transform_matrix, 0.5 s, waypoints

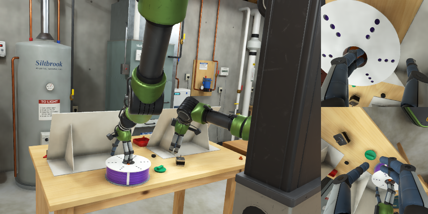R 482 -202 1000, 30 2 -95, -67 72 -20, 24, tips 0 -21 145, 12 20 147, -12 20 146. L 630 -26 928, -3 0 -100, 100 7 -3, 98, tips 0 83 141, 12 -32 151, -12 -32 149. Base. Camera -352 569 1379, 77 -62 -17, -62 -78 7
right matrix: -0.679 -0.668 0.303 0.482 -0.696 0.718 0.022 -0.202 -0.233 -0.196 -0.953 1.000; gripper: 0.024; thumb: 0.000 -0.021 0.145; index: 0.012 0.020 0.147; middle: -0.012 0.020 0.146
left matrix: -0.074 0.997 -0.034 0.630 0.997 0.074 -0.003 -0.026 0.000 -0.034 -0.999 0.928; gripper: 0.098; thumb: 0.000 0.083 0.141; index: 0.012 -0.032 0.151; middle: -0.012 -0.032 0.149
base: 0.000 0.000 0.000

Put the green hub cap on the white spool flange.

right matrix: -0.325 -0.942 0.081 0.543 -0.944 0.328 0.026 -0.198 -0.051 -0.068 -0.996 0.973; thumb: 0.000 -0.020 0.145; index: 0.012 0.019 0.147
left matrix: -0.108 0.984 0.142 0.613 0.991 0.118 -0.066 0.020 -0.081 0.134 -0.988 0.979; gripper: 0.101; thumb: 0.000 0.082 0.141; index: 0.012 -0.037 0.149; middle: -0.012 -0.035 0.148
